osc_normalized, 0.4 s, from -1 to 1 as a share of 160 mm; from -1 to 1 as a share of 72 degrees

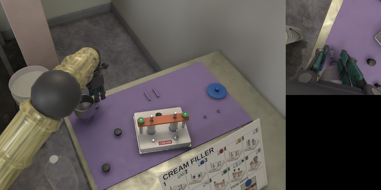R 766 19 94, 0 0 -100, -16 -99 0, 37. Base. Camera 306 -736 1132, 45 45 -77, 71 -70 0

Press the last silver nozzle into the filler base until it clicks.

[0.001, 0.007, -0.033, 0.000, 0.000, 0.000, 0.33, 0.000, 0.000, 0.000]
